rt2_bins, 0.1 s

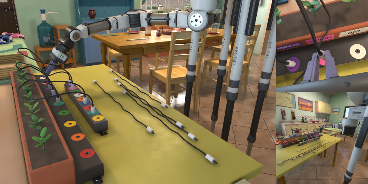R 934 -281 94, 64 0 -77, 0 -100 1, 13. Base. Camera 1079 862 434, -46 -80 -38, -87 49 1

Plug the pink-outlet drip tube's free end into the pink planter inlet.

0 128 128 125 128 128 128 254 128 128 128
